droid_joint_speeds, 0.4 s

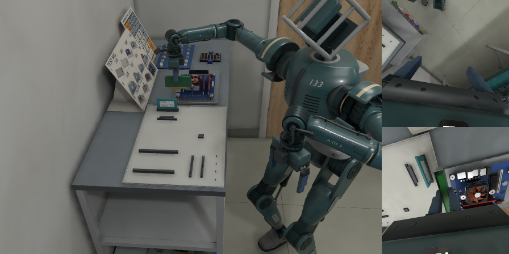R joints 73 95 -69 89 -88 94 29, 339 -592 1006, 0 0 -100, -58 -82 0, 16. L joints 106 58 -84 108 105 -105 53, 413 262 1115, 0 0 -100, 0 100 0, 110. Torso joints 411. Base. Camera 1015 811 1916, -37 -70 -62, -87 50 -4

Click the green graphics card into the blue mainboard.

[0.12, 0.48, -0.29, -0.25, 0.12, -0.11, -0.72, 1.00, -0.01, 0.00, 0.00, 0.01, -0.01, 0.01, 0.00, 0.00, 0.004, 0.000, 0.000, 0.000]
